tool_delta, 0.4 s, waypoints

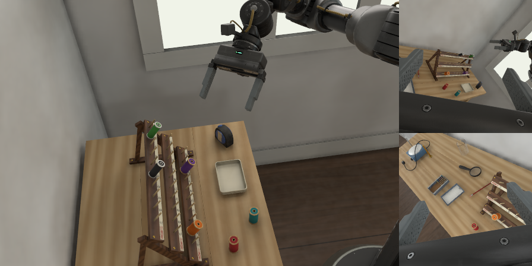R 24 653 706, -39 51 -77, -86 9 50, 108. L 391 574 152, -83 7 55, 49 -37 79, 110. Camera 1140, -4 73 68, 100 6 0

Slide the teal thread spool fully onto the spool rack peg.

R418502561477481522485 L500500500
